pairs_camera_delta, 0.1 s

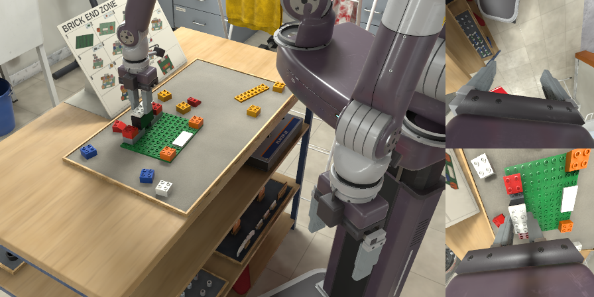R -226 -118 1330, -1 78 62, 90 27 -33, 31. L 178 150 733, -1 78 62, 49 55 -68, 94. Base. Camera 832, 1 -78 -62

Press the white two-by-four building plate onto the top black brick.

R: position x=+0 y=+6 z=+3 rotation rx=+0.0 ry=+0.0 rz=+0.1 grip=-9 | L: position x=+0 y=+0 z=+0 | base forward=+0 left=+0 turn_left=+0.0
